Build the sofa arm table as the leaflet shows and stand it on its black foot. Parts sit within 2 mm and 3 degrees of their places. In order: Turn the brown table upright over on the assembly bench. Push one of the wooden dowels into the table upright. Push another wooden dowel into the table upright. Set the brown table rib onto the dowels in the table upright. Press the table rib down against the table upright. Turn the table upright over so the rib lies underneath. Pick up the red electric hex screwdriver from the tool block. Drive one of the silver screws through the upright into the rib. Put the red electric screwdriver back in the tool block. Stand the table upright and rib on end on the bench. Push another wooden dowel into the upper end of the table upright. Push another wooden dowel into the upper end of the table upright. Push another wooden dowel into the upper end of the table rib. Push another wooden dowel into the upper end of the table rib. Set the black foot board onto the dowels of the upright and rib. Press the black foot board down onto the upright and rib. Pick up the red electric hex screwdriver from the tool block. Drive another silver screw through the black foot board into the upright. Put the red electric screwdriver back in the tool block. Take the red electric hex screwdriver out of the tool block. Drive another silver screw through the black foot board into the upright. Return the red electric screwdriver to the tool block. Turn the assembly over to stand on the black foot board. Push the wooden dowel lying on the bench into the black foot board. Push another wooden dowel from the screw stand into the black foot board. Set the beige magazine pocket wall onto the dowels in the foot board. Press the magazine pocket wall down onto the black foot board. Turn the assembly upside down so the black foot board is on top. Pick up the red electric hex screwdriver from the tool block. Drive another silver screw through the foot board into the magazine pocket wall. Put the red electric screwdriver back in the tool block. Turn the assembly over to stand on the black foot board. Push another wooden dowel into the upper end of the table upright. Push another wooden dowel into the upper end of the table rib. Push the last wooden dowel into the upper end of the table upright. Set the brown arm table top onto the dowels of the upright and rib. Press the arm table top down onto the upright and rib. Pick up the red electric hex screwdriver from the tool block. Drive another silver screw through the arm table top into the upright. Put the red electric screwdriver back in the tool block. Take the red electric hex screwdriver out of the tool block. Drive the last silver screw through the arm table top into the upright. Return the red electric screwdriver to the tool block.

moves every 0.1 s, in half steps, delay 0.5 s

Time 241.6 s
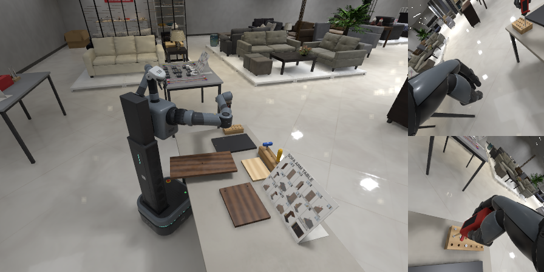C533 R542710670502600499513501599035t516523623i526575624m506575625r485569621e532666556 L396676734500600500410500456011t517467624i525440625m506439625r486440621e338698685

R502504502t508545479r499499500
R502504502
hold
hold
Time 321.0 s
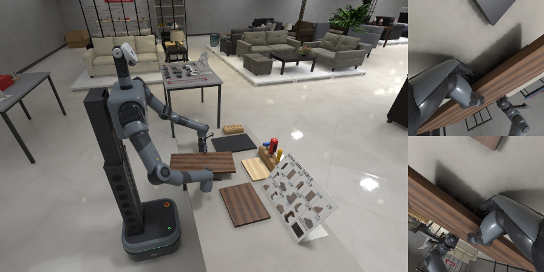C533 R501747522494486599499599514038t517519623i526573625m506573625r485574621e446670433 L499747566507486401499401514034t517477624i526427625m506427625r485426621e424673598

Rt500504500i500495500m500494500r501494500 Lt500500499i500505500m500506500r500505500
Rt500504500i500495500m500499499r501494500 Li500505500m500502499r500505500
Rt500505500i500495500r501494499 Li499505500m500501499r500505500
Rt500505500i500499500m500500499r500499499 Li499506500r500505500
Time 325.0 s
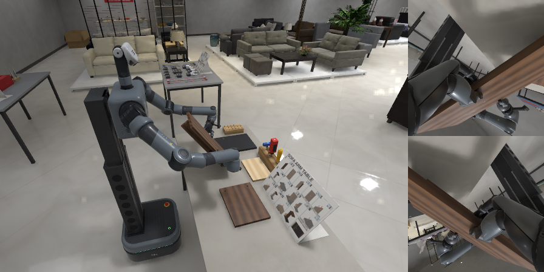C533 R516707523493494600416555497012t517532623i525560625m506561624r486560621e471650438 L508707567529493405579445528011t516468623i525441624m506440625r486440621e428666607

R467502499497498536500 L455508499491498535500
R474510499498500530500 L462516498494498529500
R482518498498502520500 L470522498496498520500
R490522500500502510500t505544474i498470485r500495498 L482526498496500509500
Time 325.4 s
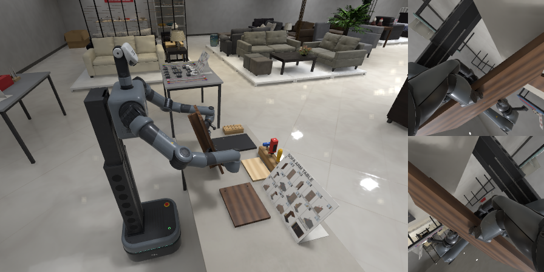C533 R511705523491498600405530492012t518532623i525560625m506560624r486559621e471650441 L501705566534496406589470534011t517468623i525440625m506440625r486441621e424664615

R498522500 L492526500
R502512500 L496516501500500500500
hold
L493504503
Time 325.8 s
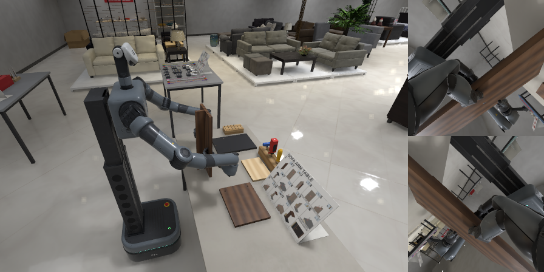C533 R503709523489501599401503489012t520532623i525561625m506559624r487557620e471654444 L493708566537500407593497537011t519468623i525440625m506441624r487443621e419665618

Lt505455475i498528486m500515493
Rt504545474r500496499
hold
hold
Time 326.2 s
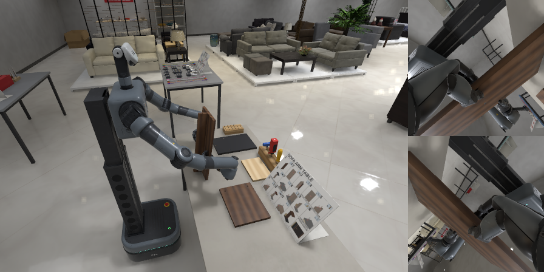C533 R503713522488501599401500488012t520532623i525561625m506559624r487556620e471655448 L492712565538499407593500538011t519468623i525440625m506442624r487444620e421666616

R502496502503504496500 L495502503501500496500
R502494502504504493500 L495502503502500492500
R502492502504504491500t503545474 L495500503504500491500
R502492502504504491500 L495498503504500491500
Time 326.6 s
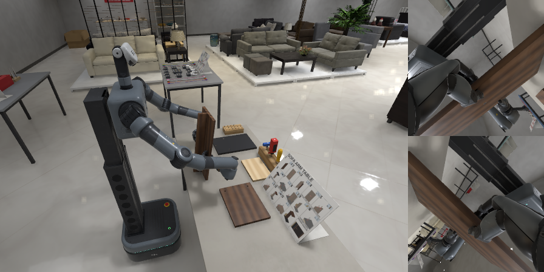C533 R503713522488501599401500488012t519532623i525561625m506559624r487556620e471656448 L491712565538500407593500538011t518469623i525440625m506442625r487444620e421666616

R502494502502504490500 L495500503502500490500t504455474m500515492
R502496500502504490500 L498502502502500492500
R502500500 L498506502501500494500
R504504501503504496500 L498508502
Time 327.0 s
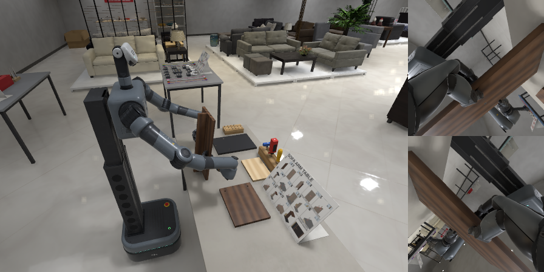C533 R503713522488500599401503488012t520532623i525561625m506559624r487555620e471656447 L491712565537499407593497538011t519468623i525440625m506442625r487444620e420666616

R504506503 L500512502
R504506503 L499516504
R503506507t502545474i497469484 Lt503456475
hold
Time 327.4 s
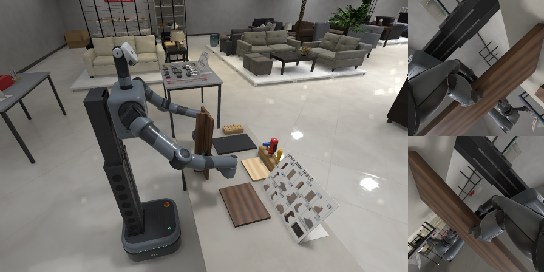C533 R502713522488500599401508488012t520532623i525561625m506559624r487555620e470655445 L491712565537498407592492537011t519468623i525439625m506442625r487445620e419666617

hold
R498502510501504494500 L492514509505498497500
R494502509502504492500 L488514508505498495500
R491502506502504492500 L484514507504500493500
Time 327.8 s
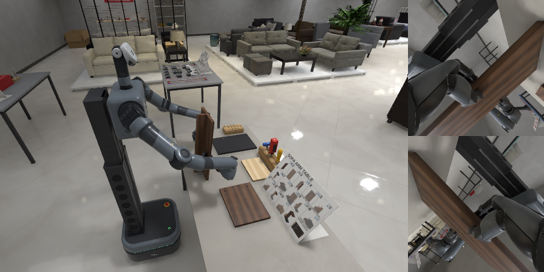C533 R502714521488499599401508488012t519531623i525561625m506558624r487555620e470656447 L491713564537497407592491537011t518468623i525439625m506442625r487445620e420666616

R491500506502504490500t501545474r500498500 L486512507504500493500
R493500507502504490500 L487512505504498493500
R493502505502504492500 L489514506504498493500
R497502505501504494500 L492514507
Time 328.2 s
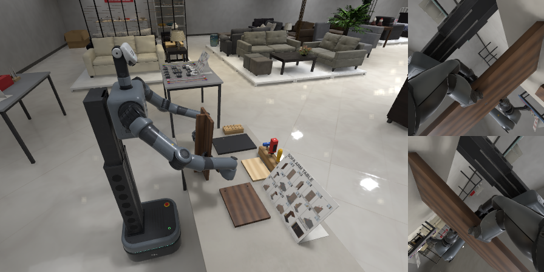C533 R502714521488498599401510488012t519531623i525561625m506558624r487554620e470656447 L490713564537498407592490537011t517469623i525440625m506442625r487445620e419666616

hold
hold
Li498529485r500504498
L498512508
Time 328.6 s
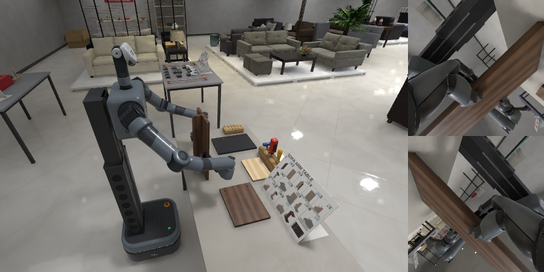C533 R499714521488497599402515488012t519531623i525561625m506559624r487555621e468656442 L488713564537497407592484537011t517469623i525440625m506442625r487445620e415667618

R503502507t499533485i498478490m500490495 L498514508t503467486i498521491m500511495r500503499
Rt499510497i499493498m500497499r500499500 Lt500490497i500506498m500503499r500501500
Rt500499500i500501500m500501500r500501500 Lt500501500i500499500m500499500r500499500
Rt500499500i500501500m500502500r500502500 Lt500501500i500498500m500498500
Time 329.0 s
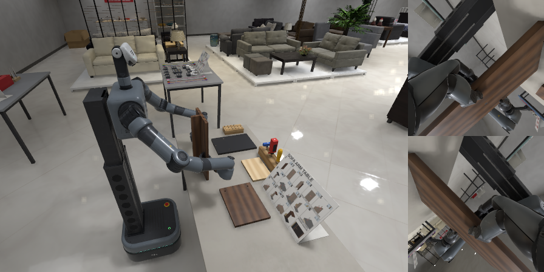C533 R499714521488497599402516488012t519531623i525561625m506559624r487555621e468656442 L487713564537497407591484537011t516469623i525440625m506442625r487445620e414667618

Rt499500499i500502500m500503500r500503500 L500506508t501501500i500498500m500498500r500498500
R499498504 Li500499500m500498500r500498500
Rt500496499i500504499m500505500r500505500 Lt501503499i500497499m500496499r500495500
Rt499494500i501507499m500507500r499511500 L498500498t501505499i501493499m500492499r499490500
Rt498495501m500506501 Lt501504500i501493499m500493500r499490501
Rt498498501i500503501m500504501 Li500497500
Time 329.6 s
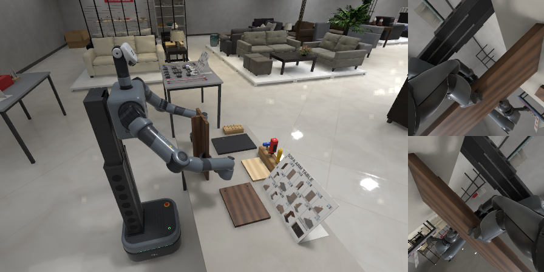C533 R499714521489497599402516489016t519529624i525563625m506560624r487556621e468656441 L487714564537498407591484537016t516472624i525438625m506440625r487444620e414667618

Rt499497501i500503501m500505501r499507500 Lt500503500i500497500m500496500r499494501
Rt500492500i501507500m500510500r499510500 Lt500508500i501493500m500491500r499491500
Rt500493500r499509500 L500500500i501492500m500491500r499491500
hold
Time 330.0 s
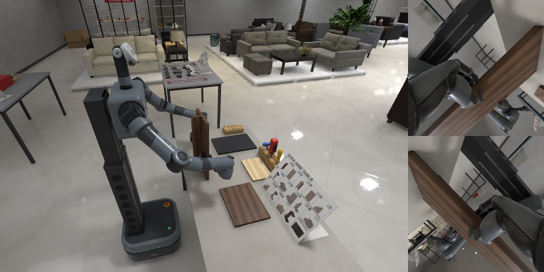C533 R499714522489497599402517490023t519526623i525567624m506565624r486561621e468656441 L487714565538498407591483537022t517474623i525434625m506436624r486438620e414667619

Ri500502500
hold
hold
hold
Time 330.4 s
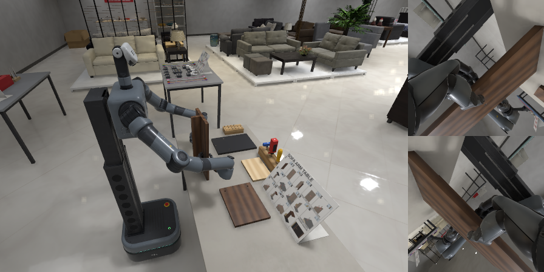C533 R499714522489497599402517490038t517519624i526574625m506574625r485574621e467656441 L487715565538498407591483537038t517480623i526426624m506426625r485427621e414667619

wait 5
L500500498
hold
hold
R500500498 L499500504
R505500487 L495498515
R510498471 L492498529
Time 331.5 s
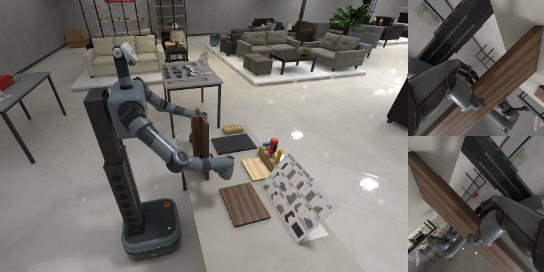C533 R499714522489497599402517490045t517516624i526578624m506578624r485578621e467656441 L487715565538498407591483537045t517484623i526422624m506422625r485422621e414667619

R512498464 L488498536
R512498460 L486498540
R514496452 L482496547
R517494448 L483496552
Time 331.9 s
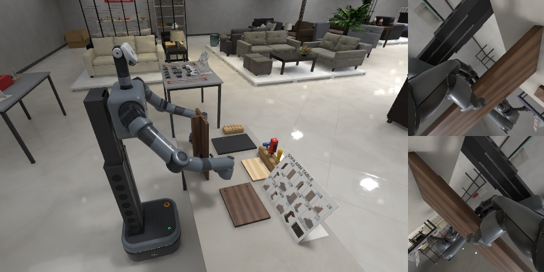C533 R499714521489497599402517490045t517516624i526578624m506578624r485578621e467656441 L487715565537498407591483537045t517484623i526422624m506422625r485422621e414667618

R511496468e507488497 L489498532
L496500511
hold
R500500500
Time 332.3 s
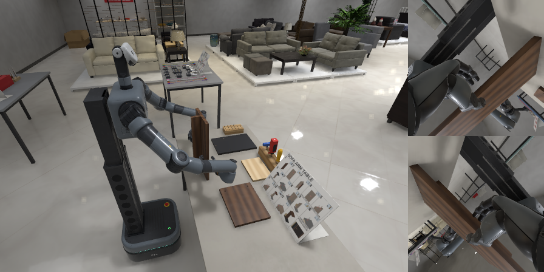C533 R502714513489497599402517490045t517516624i526578624m506578624r485578621e468655439 L484714573538498407591483537045t517484623i526422624m506422625r485422621e412666621

R500498498501500496500 L500496500501500496500
R504482491506498479500 L500480510506496479500
R508466483512496460500 L498464520512492462500
R508456479515496450500 L495456523514492452500
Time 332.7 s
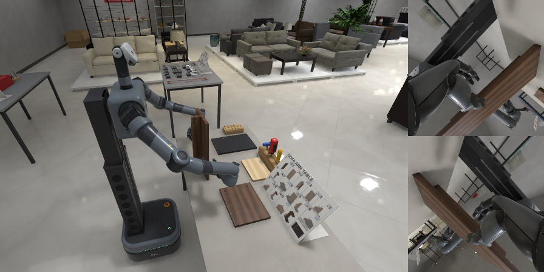C533 R504713507489497599402517490045t517516624i526578624m506578624r485578621e468653439 L482714579538498407591483537045t517484623i526422624m506422625r485422621e411664623

R507456477515496450500 L495456523515492450500
R511456478515496450500 L499456526515492450500
R512458480515494450500 L501458527514494452500
R513456478513492450500 L501456527514496452500
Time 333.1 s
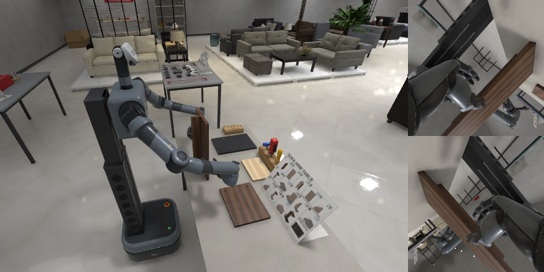C533 R505711506488495599404528490045t517516624i526578624m506578624r485578621e468652436 L483711581539497408588472538045t517484623i526422624m506422625r485422621e408664625

R511456478512492451500 L501456527516498452500
R510456480512490451500 L499456526518502453500
R510454480512488451500 L501454527520504453500
R510456480510486451500 L503454527522506453500e472472517
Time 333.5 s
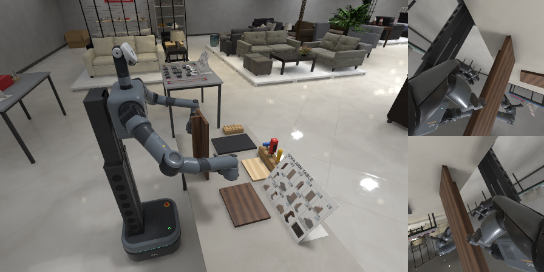C533 R507701501482489598423563492045t517516624i526578624m506578624r485578621e464645425 L482701586542492410568437537045t517484623i526422624m506422625r485422621e395660632

R512456480510486451500 L503454525522508453500
R512454480510484451500e490464480 L501456525523512456500
R510452480508482451500 L501454527525512458500
R510454480506482452500 L503454527525514458500
